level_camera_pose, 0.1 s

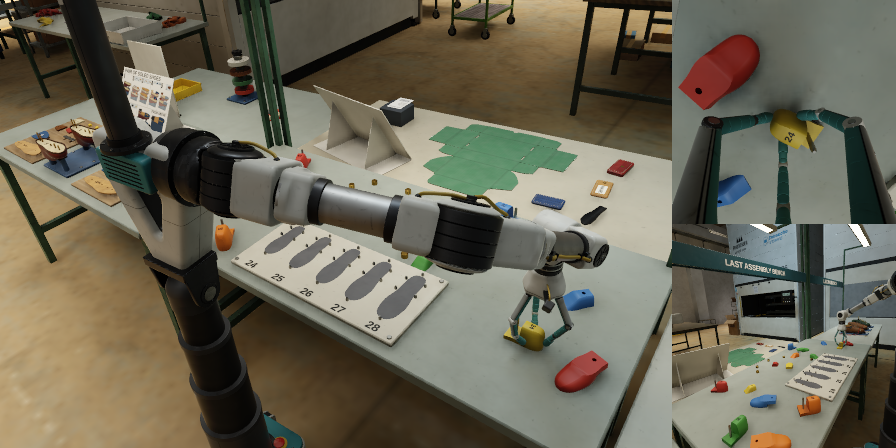R 364 928 835, 0 100 0, -73 0 68, 41, tips 0 -25 198, 25 14 199, -24 12 199. Base. Camera 954, -5 57 82, 100 10 0
R591732459500600500427500568041t500500500i500500500m500500500 B500500500

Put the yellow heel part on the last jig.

R591732459500600500427500568026t500510497i482491495m517495495
